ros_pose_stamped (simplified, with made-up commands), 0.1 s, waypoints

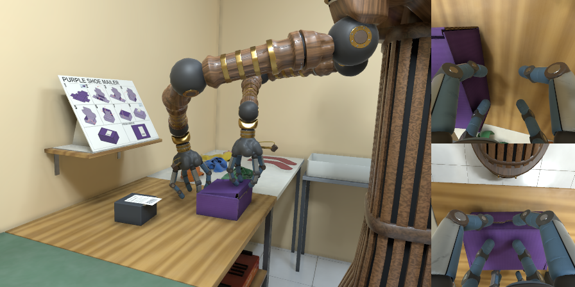R 437 -32 122, -1 0 -100, 67 74 -1, 63, tips 0 -40 179, 39 0 178, 0 43 180, -41 0 179. L 655 3 57, -21 -13 -97, 65 72 -24, 90, tips 0 54 179, 55 0 179, 0 -55 179, -55 0 179. Base. Camera 80 1184 471, 37 -91 -16, -92 -38 3
right_pose: {position: {x: 0.4372, y: -0.0315, z: 0.1219}, orientation: {x: -0.362, y: -0.932, z: 0.003, w: 0.005}}
right_gripper: {position: 0.0630}
right_thumb: {thumb_x: 0.0000, thumb_y: -0.0399, thumb_z: 0.1787}
right_index: {index_x: 0.0395, index_y: -0.0004, index_z: 0.1785}
right_middle: {middle_x: -0.0003, middle_y: 0.0427, middle_z: 0.1798}
right_ring: {ring_x: -0.0406, ring_y: 0.0000, ring_z: 0.1794}
left_pose: {position: {x: 0.6546, y: 0.0026, z: 0.0569}, orientation: {x: -0.362, y: -0.924, z: 0.100, w: 0.073}}
left_gripper: {position: 0.0896}
left_thumb: {thumb_x: 0.0000, thumb_y: 0.0544, thumb_z: 0.1791}
left_index: {index_x: 0.0550, index_y: 0.0001, index_z: 0.1788}
left_middle: {middle_x: -0.0002, middle_y: -0.0548, middle_z: 0.1789}
left_ring: {ring_x: -0.0550, ring_y: 0.0001, ring_z: 0.1789}
base: {forward: 0.0000, left: 0.0000, turn_left: 0.000}

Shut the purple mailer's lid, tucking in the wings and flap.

right_pose: {position: {x: 0.4362, y: -0.0317, z: 0.1188}, orientation: {x: -0.361, y: -0.932, z: 0.009, w: 0.019}}
right_gripper: {position: 0.0653}
right_thumb: {thumb_x: 0.0000, thumb_y: -0.0402, thumb_z: 0.1785}
right_index: {index_x: 0.0399, index_y: -0.0004, index_z: 0.1786}
right_middle: {middle_x: -0.0003, middle_y: 0.0451, middle_z: 0.1806}
right_ring: {ring_x: -0.0401, ring_y: -0.0002, ring_z: 0.1791}
left_pose: {position: {x: 0.6545, y: 0.0025, z: 0.0566}, orientation: {x: -0.363, y: -0.924, z: 0.096, w: 0.071}}
left_gripper: {position: 0.0895}
left_index: {index_x: 0.0549, index_y: 0.0003, index_z: 0.1789}
left_middle: {middle_x: -0.0001, middle_y: -0.0549, middle_z: 0.1789}
base: {forward: 0.0003, left: 0.0000, turn_left: 0.000}
